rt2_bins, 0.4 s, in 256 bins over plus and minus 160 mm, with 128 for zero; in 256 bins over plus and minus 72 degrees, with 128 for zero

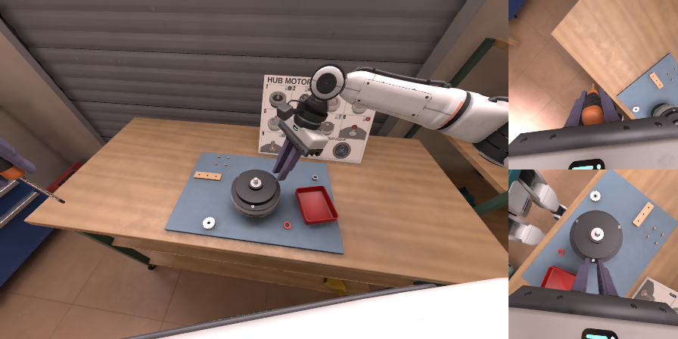R 454 -131 125, -7 28 -96, 97 24 0, 19. L 409 401 272, 0 0 -100, 64 -77 1, 29. Base. Head -8 49. Camera 147 -11 510, 65 -9 -75, -14 -99 0

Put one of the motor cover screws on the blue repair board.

0 128 128 125 128 128 128 217 128 128 128 128 128 128 255 128 128 128 128 128
